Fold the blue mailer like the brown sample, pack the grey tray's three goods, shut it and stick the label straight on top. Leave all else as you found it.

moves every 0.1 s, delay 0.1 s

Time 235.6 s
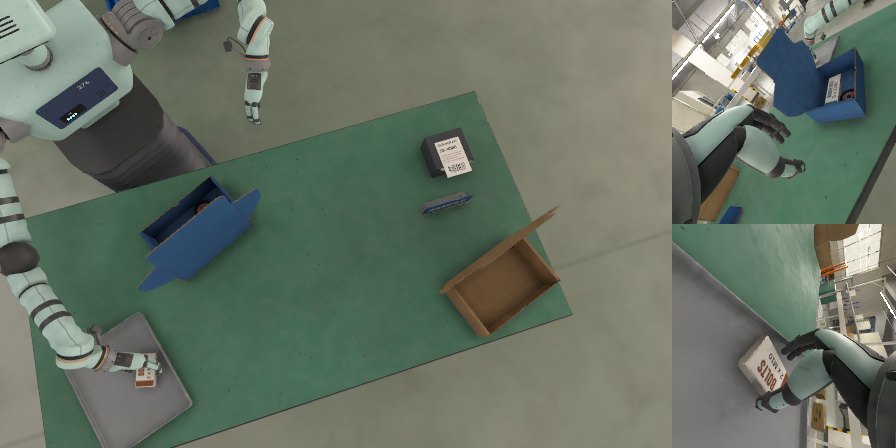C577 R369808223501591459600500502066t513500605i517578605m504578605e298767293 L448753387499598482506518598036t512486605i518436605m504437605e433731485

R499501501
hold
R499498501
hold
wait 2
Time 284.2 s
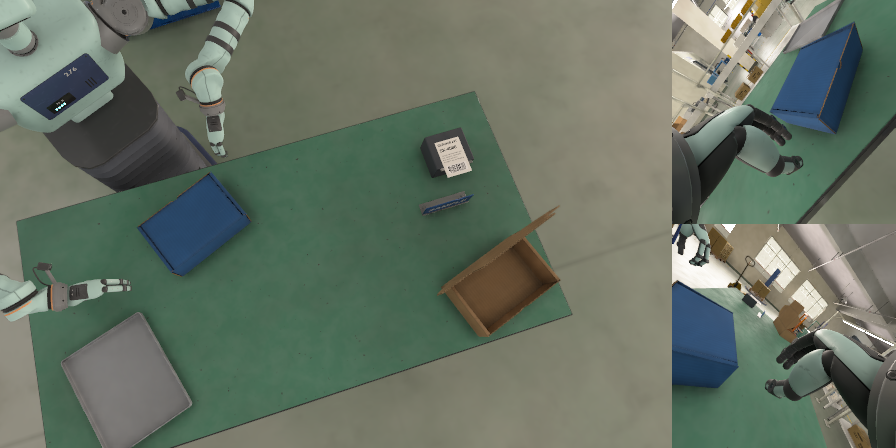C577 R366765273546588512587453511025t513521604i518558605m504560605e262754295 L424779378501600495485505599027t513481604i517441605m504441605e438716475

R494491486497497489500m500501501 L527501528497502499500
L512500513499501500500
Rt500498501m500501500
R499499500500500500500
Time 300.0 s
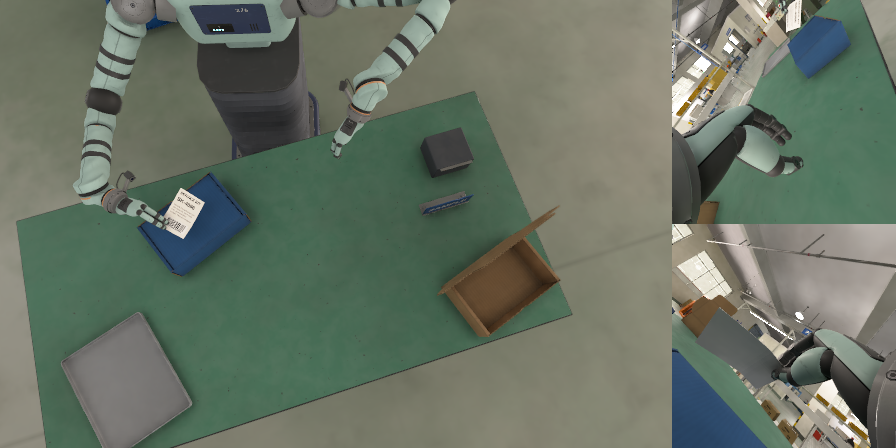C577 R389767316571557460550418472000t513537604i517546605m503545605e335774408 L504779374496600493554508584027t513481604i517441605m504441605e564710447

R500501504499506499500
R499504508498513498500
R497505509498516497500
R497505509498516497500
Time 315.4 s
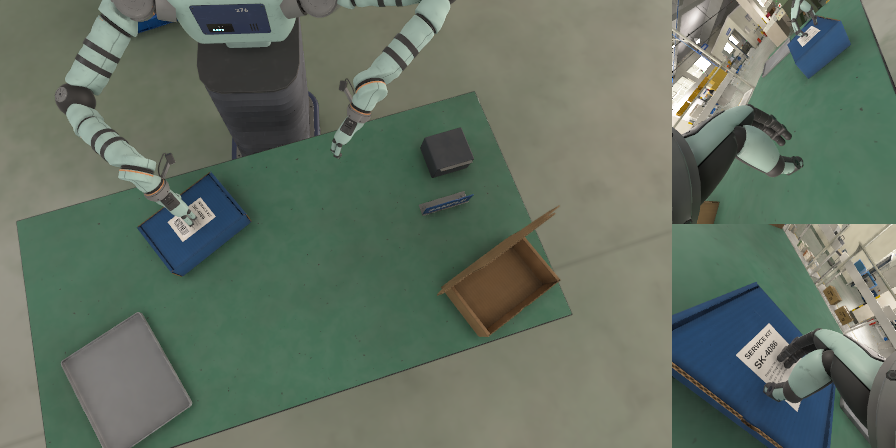C577 R395789330494600507564509424033t513516604i518562605m503562605e330751395 L504779374496600493554508584027t513481604i517441605m504441605e565710447

R492490496498500499500m500500501
R486489491498500498500
R482494487
R485502489501500501500
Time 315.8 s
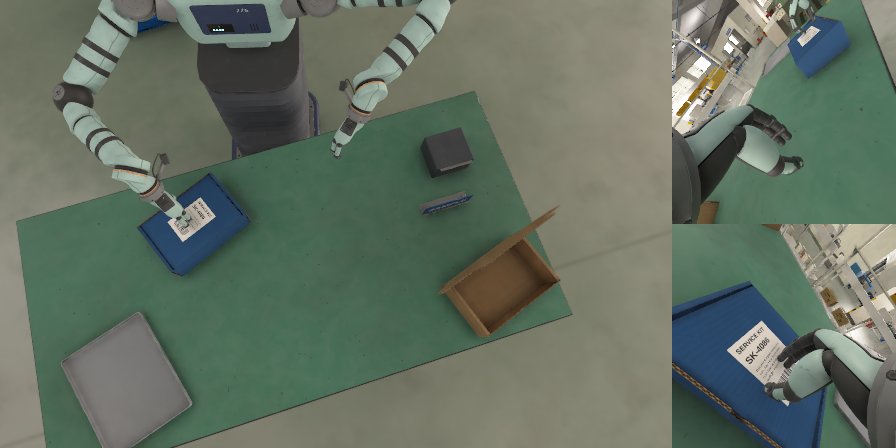C577 R392787327496600505565507424034t513516604i517563606m503563605e329749396 L504779374496600493554508584027t513481604i517441605m504441605e564710447

R492510493502500502500
R497509497502500502500
R499504500
hold
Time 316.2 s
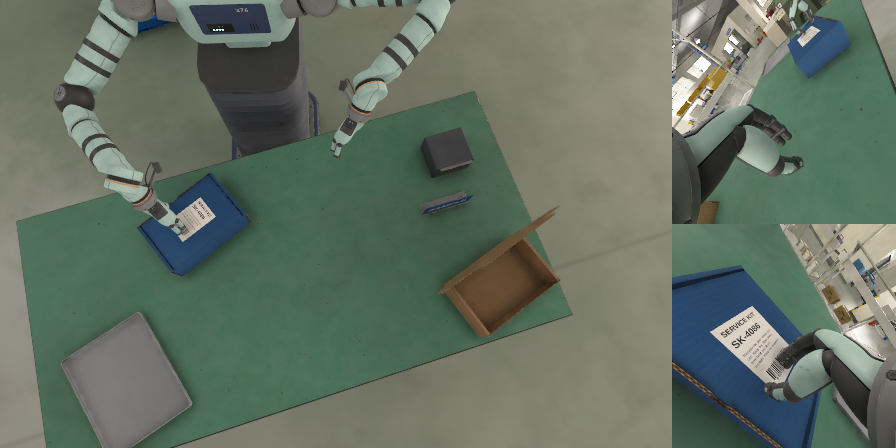C577 R388789323494600507565509424033t513516604i517562605m503562605e330750395 L504779374496600493554508584027t513481604i517441605m504441605e565710447

Ri501500500
Rm500501500
hold
R499502502i500501500
R499492502m501502500
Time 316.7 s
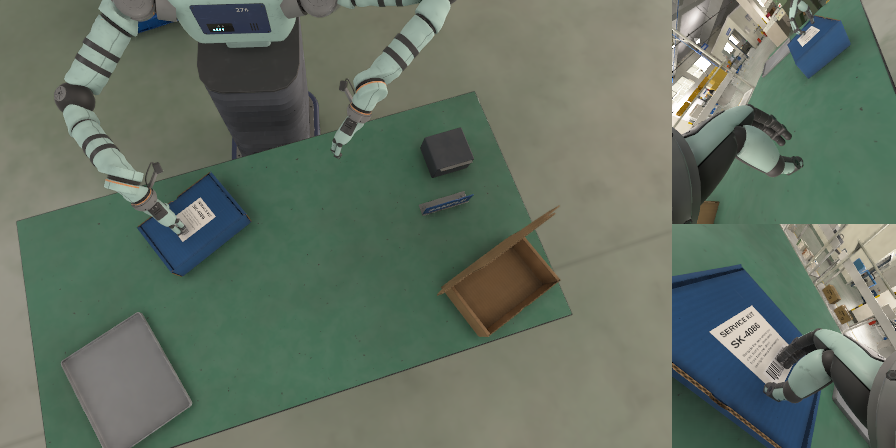C577 R388789323494600507565509424033t513516604i518562605m503562605e330750395 L504779374496600493554508584027t513481604i517441605m504441605e565710447

R499479502
R499466508
R498460519m500499500
R497459529m499499500
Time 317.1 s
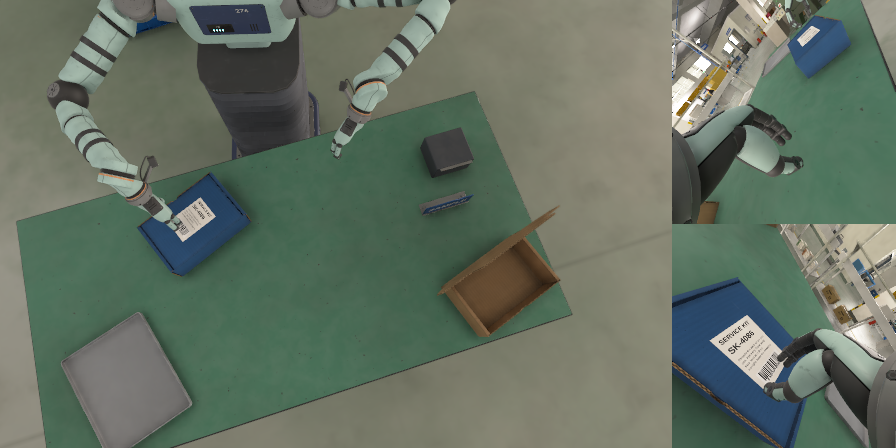C577 R387777327493600507564510424034t513516604i518563605m504563605e327743395 L504779374496600493554508584027t513481604i517441605m504441605e564710447

R496460536
R495462539
R495462540
R496473529
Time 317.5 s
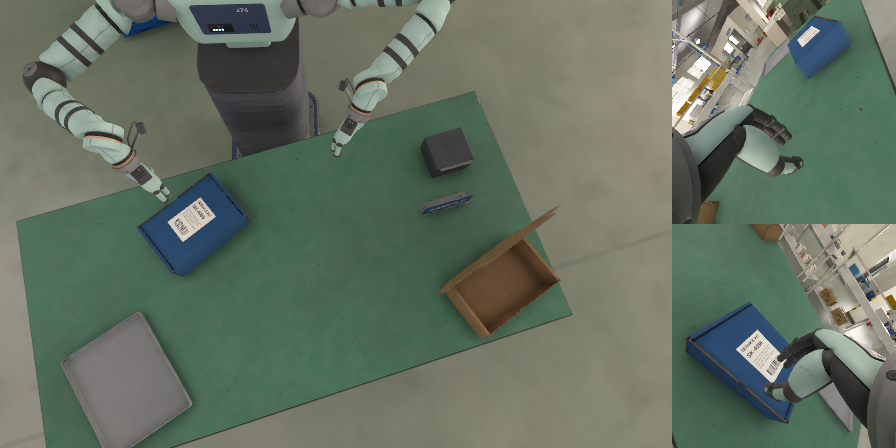C577 R386760343493600506564509424034t513516604i518563605m503563605e317732402 L504779374496600493554508584027t513481604i517441605m504441605e565710447

R498488513
hold
hold
hold
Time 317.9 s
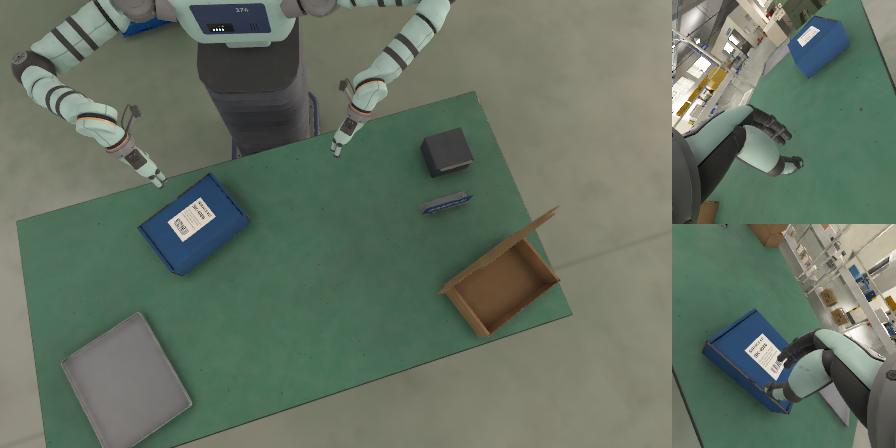C577 R385758346493600507565510424034t513516604i518563605m503563605e316730403 L504779374496600493554508584027t513481604i517441605m504441605e565710447

hold
hold
hold
hold
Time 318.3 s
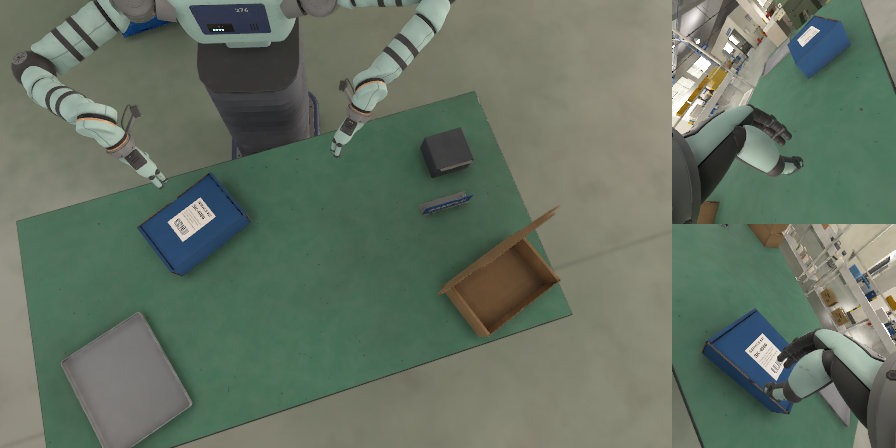C577 R385758346493600508565510424034t513516604i518563605m503563605e316730403 L504779374496600493554508584027t513481604i517441605m504441605e565710447

hold
hold
hold
hold
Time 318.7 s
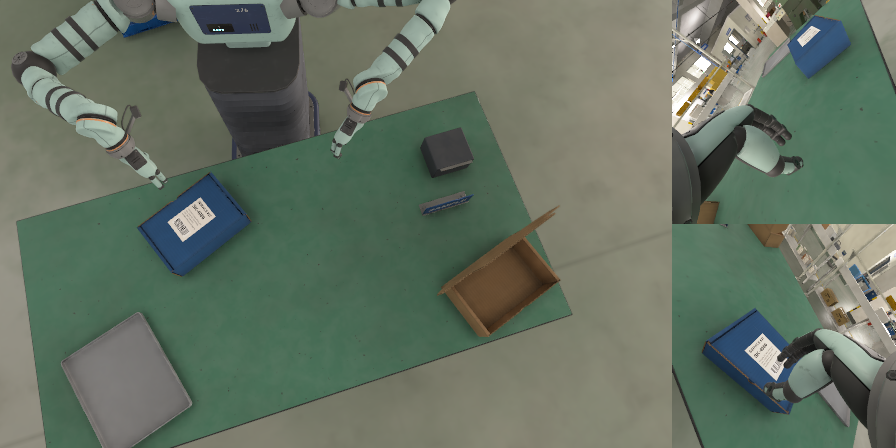C577 R385758346493599508565510424034t513516604i518563605m503563605e316730403 L504779374496600493554508584027t513481604i517441605m504441605e564710447

hold
hold
hold
hold
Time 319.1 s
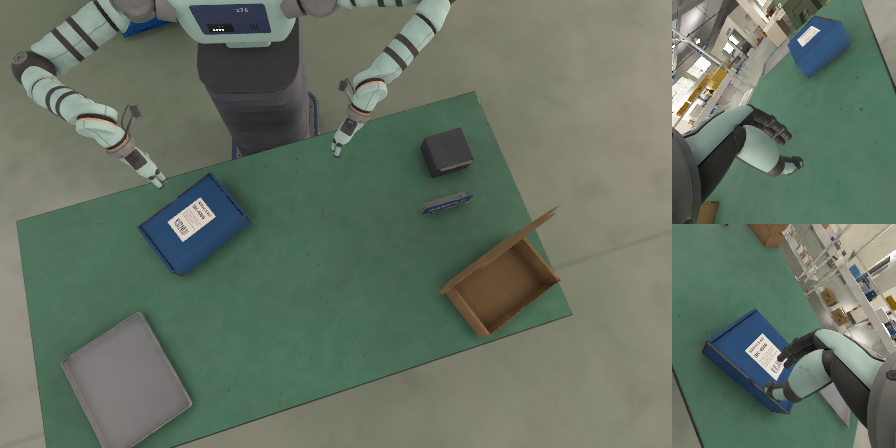C577 R385758346493599508565510424034t513516604i518563605m503563605e316730403 L504779374496600493554508584027t513481604i517441605m504441605e564710447

done
